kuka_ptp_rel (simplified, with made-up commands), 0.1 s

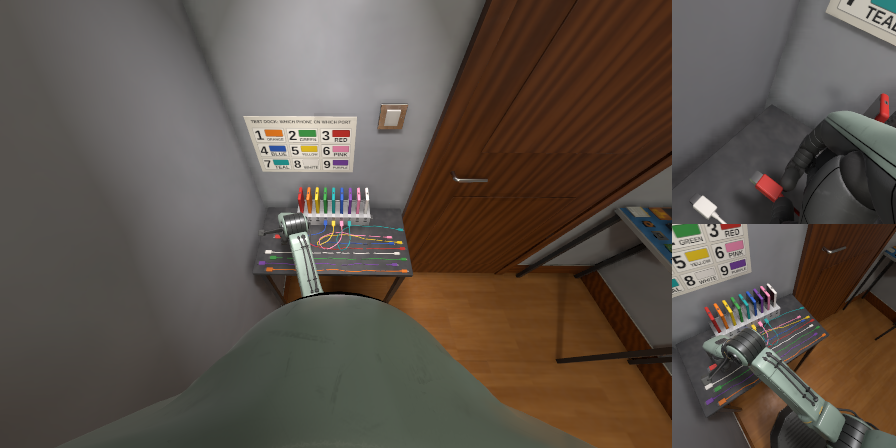R joints -18 9 103 7 -76 14, 586 228 859, -10 23 -97, 98 17 -6, 1, tips 22 41 129, 25 69 131, 8 53 80, -13 51 71. Torso joints 674. Base. Camera 102 1 1644, 58 1 -82, 2 -100 0

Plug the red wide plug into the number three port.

PTP_REL {A1 0.15, A2 -0.08, A3 1.32, A4 -2.04, A5 -1.35, A6 3.59}
GRIP(0.0)
SET_thumb({thumb_x 0.3, thumb_y 1.1, thumb_z -0.6})
SET_index({index_x 0.4, index_y -1.1, index_z -0.8})
SET_middle({middle_x 0.0, middle_y 1.0, middle_z -0.8})
